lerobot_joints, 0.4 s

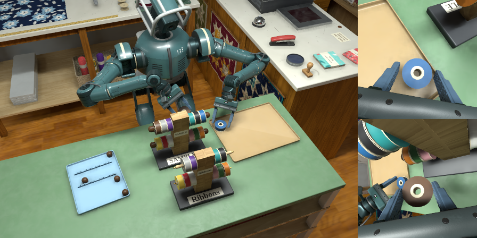R joints 97 41 -76 118 -93 69 81, 440 -28 164, 37 51 -78, 12 -85 -51, 57. L joints 57 63 -56 128 -114 64 23, 453 166 34, 49 -41 -77, -63 -77 0, 69. Torso joints 239. Base. Camera 1426 -358 1219, -65 21 -73, 31 95 -1
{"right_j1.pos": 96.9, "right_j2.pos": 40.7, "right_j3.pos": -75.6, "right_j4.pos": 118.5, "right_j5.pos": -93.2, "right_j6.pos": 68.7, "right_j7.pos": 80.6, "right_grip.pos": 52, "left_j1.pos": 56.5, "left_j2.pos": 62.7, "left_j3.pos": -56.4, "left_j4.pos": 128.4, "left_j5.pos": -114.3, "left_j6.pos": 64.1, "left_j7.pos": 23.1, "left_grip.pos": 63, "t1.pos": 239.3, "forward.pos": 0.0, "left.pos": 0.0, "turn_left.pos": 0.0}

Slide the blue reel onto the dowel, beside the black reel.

{"right_j1.pos": 96.9, "right_j2.pos": 40.7, "right_j3.pos": -75.6, "right_j4.pos": 118.5, "right_j5.pos": -93.2, "right_j6.pos": 68.7, "right_j7.pos": 80.7, "right_grip.pos": 44, "left_j1.pos": 55.9, "left_j2.pos": 62.8, "left_j3.pos": -56.6, "left_j4.pos": 128.3, "left_j5.pos": -114.7, "left_j6.pos": 63.5, "left_j7.pos": 23.0, "left_grip.pos": 63, "t1.pos": 239.4, "forward.pos": 0.0, "left.pos": 0.1, "turn_left.pos": 0.0}
